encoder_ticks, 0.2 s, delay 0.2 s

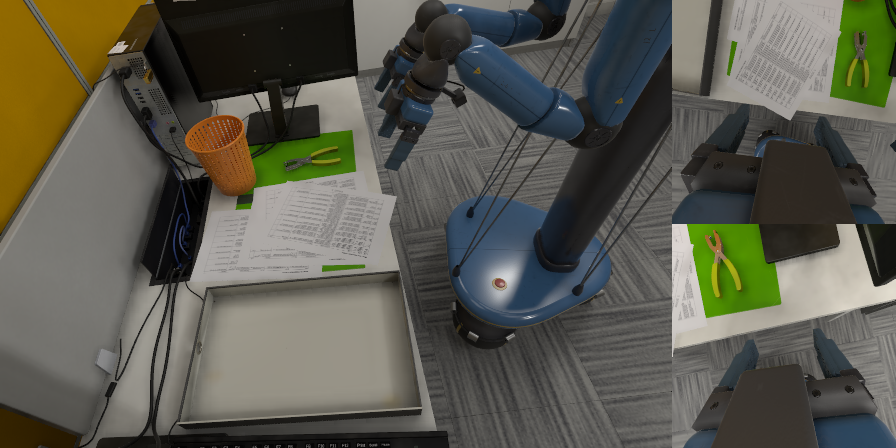R joints -21 -8 117 -7 -78 12, 477 -88 853, 53 8 -85, 16 -99 1, 80. L joints 1 -6 134 -4 -103 7, 447 236 937, 42 7 -91, 17 -99 0, 94. Torso joints 673. Base. Camera 424 849 1436, 16 -62 -76, -99 -12 -11
1804,1961,3377,1969,1164,2181,80,2057,1984,3570,2001,871,2131,94,673,0,0,2048

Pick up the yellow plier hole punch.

1697,2089,3255,1946,1151,2230,80,2028,1923,3559,1991,941,2161,94,673,0,0,2048
